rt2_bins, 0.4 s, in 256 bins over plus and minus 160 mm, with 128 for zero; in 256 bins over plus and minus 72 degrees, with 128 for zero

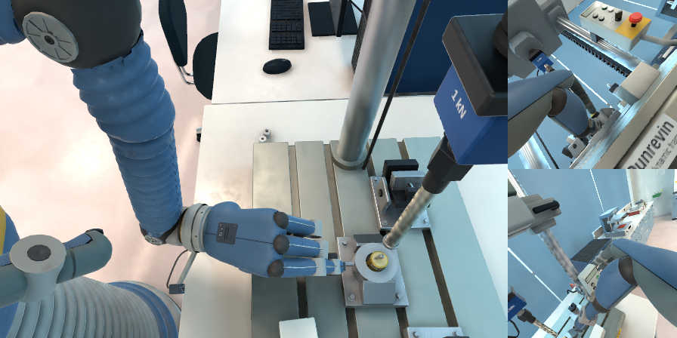R 544 -113 555, 77 26 -58, 35 -93 5, 154, tips 26 -17 196, 37 167 199, 7 168 200, -22 168 194. L 733 90 156, 89 0 -46, -43 37 -82, 8, tips 31 -49 198, 30 -96 199, 11 -72 103, -19 -68 93. Camera 643 -105 768, -5 54 -84, 100 1 -6

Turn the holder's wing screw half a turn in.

0 128 128 128 128 128 128 0 128 128 128 128 128 128 128 128 128 128 128 128 89 128 147 128 128 128 219 127 132 128 127 122 128 128 128 134 128 130 135
